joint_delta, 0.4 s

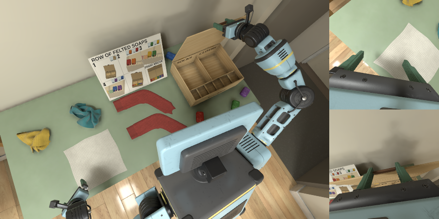R joints 5 129 43 81 101 -47 26, 667 -436 1240, 86 -2 -51, -2 -100 0, 60. L joints 143 123 -92 139 -107 88 -136, 306 545 937, 44 25 -86, 50 -86 0, 110. Torso joints 338. Base. Camera 264 180 1868, 22 -23 -95, -48 -87 10

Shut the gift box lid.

R596433466623474423540497 L500500500501500500500500
